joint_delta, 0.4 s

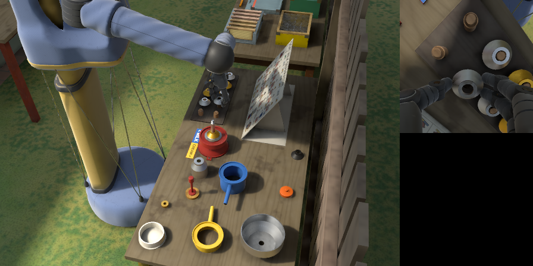R joints 79 17 -115 104 -65 -18 52, 588 17 50, 0 0 -100, -56 83 0, 52, tips 0 -37 176, 15 37 178, -15 37 178. Torso joints 880. Base. Camera 698 -1681 1507, -9 70 -71, 100 9 -4

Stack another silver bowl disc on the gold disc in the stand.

R563539524568447564536485t500515496i500487497m500488497 B500500500
